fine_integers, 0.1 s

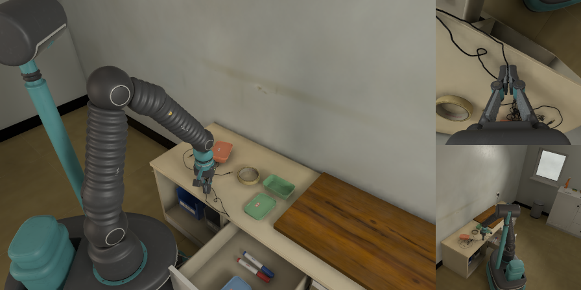R 352 244 426, 0 0 -100, -97 25 0, 1. Camera 399 -596 1282, 0 79 -61, 100 -4 -4
35181,24439,42578,-19235,24799,-26,58

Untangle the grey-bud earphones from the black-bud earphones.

34184,24868,44232,-17591,25993,-31,4
